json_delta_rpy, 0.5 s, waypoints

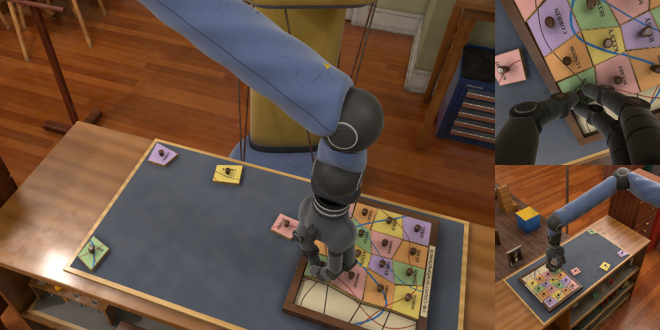R 857 -50 850, 0 0 -100, 75 66 0, 0, tips 0 -10 176, 15 16 178, -15 4 176. Base. Camera 1330 -193 1646, -68 1 -74, 1 100 0

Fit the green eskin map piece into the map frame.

{"arm": {"position": {"x": -0.3, "y": -0.1, "z": -0.9}, "grip": 0.13, "thumb": {"thumb_x": 0.0, "thumb_y": -12.5, "thumb_z": -0.3}, "index": {"index_x": 0.0, "index_y": 9.3, "index_z": 0.0}, "middle": {"middle_x": 0.0, "middle_y": 13.3, "middle_z": 1.0}}}
